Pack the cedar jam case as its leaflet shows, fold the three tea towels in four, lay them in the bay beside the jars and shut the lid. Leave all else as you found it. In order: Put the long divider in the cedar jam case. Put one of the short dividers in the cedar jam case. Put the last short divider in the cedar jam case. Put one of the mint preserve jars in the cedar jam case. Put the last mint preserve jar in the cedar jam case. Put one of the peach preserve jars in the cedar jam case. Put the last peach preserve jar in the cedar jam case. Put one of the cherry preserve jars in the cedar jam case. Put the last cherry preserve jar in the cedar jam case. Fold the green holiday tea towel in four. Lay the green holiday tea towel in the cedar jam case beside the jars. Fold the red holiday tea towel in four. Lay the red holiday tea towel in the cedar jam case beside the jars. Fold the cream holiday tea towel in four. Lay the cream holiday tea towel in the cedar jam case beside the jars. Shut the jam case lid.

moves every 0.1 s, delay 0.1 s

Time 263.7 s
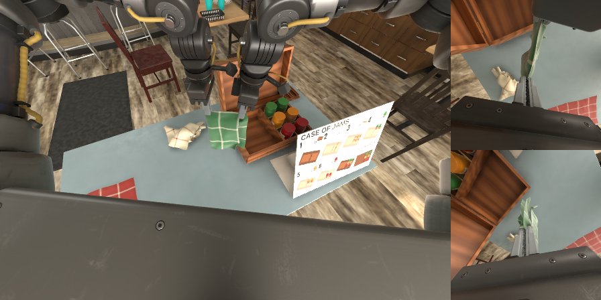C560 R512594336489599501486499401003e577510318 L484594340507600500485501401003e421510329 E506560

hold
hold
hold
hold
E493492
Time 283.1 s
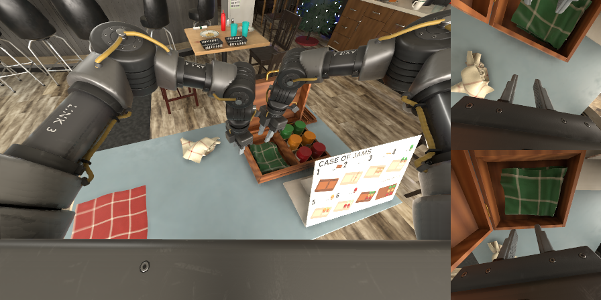C554 R540625355490599494549499413036e591530325 L512625339506600504548501413033e451535327 E500554

B500500577
R499499500 L499500500 B500500581
B499500583
L499500499500499500500 B499500583
B500500582
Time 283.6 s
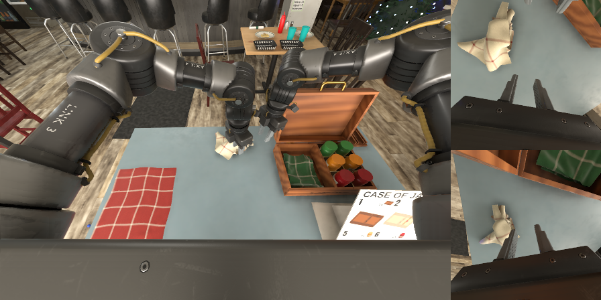C554 R540625355490599494549499413036e588530327 L512625339506600504549501413033e448535325 E500554

R500500499 B500499581
B499499580
B499499577
B500499572
R500499499 B500499566
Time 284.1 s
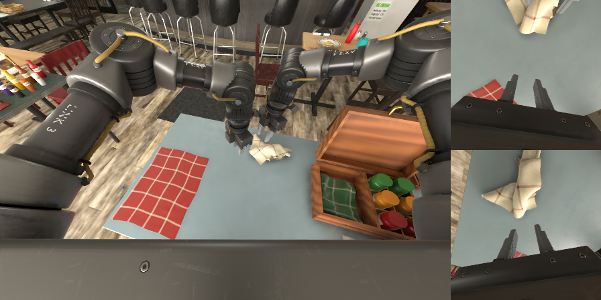C554 R540625355491599494549499413036e588530327 L512625339506600504549501413033e449535325 E500554

B500499562
B500499555
B500499548
R501500499 B500499540
L501499500 B500499533
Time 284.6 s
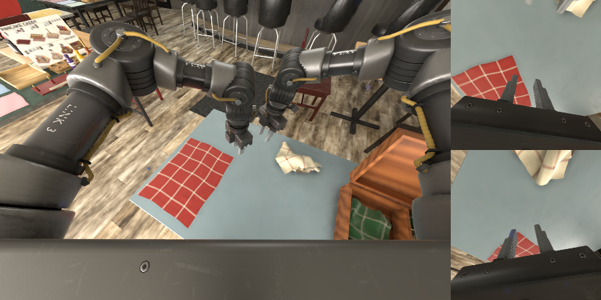C554 R540625355491599494549499413036e590530326 L512625339506600504549501413033e450535326 E500554

B500499524
L502500500 B500499515
R502500500 L502500499500501500500
hold
hold
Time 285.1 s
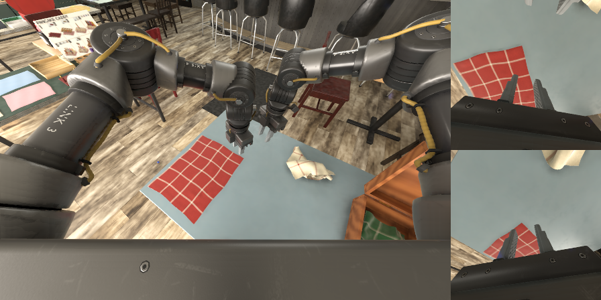C554 R540625355491599494549499413036e591530325 L512625339506600504548501412033e452535327 E500554

L500500500
hold
hold
B500500500 E506502
E521507
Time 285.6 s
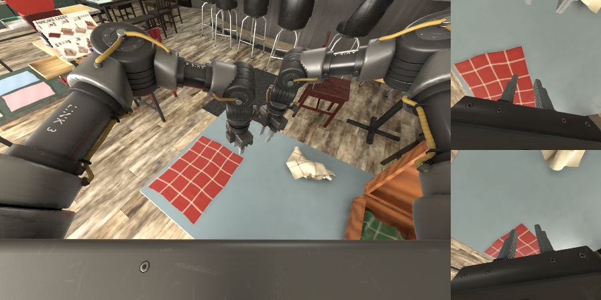C554 R540625355490599494549499413036e592530325 L512625339506600504548501412033e452535327 E500554

E535512
E535512
hold
hold
hold
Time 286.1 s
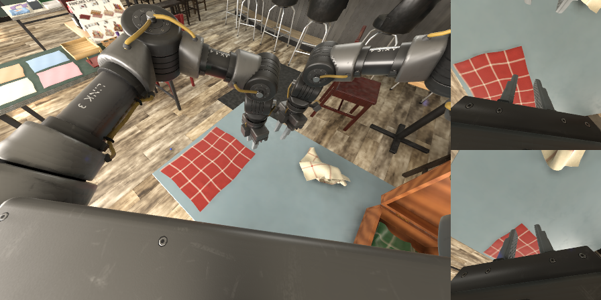C557 R557624349490599495536499407036e604529312 L527624337506600503536501407033e466534333 E508557

hold
hold
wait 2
R498501501500499500500 L496501498500499500500
R495503502501498499500 L491502497
R490505504501497499500 L482505494499497500500
